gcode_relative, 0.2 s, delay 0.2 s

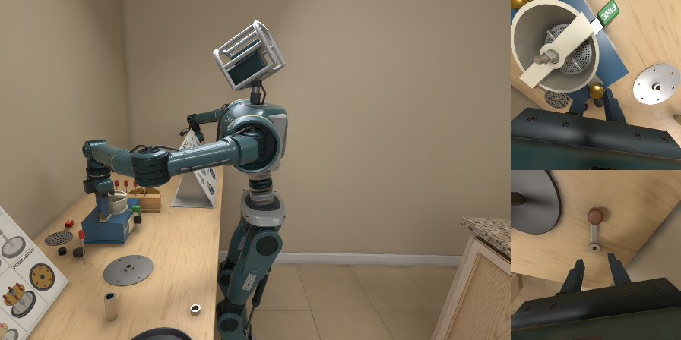R 297 -738 68, -15 -10 -98, 58 -82 0, 44. L 523 189 119, 0 0 -100, -62 78 0, 30. Base. Camera 138 1088 606, -11 -94 -33, -99 9 8

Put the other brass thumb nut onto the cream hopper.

T2 G91 G1 X-0.1 Y-0.5 Z0.3 A0.1 B0.1 C23.4 S29.5
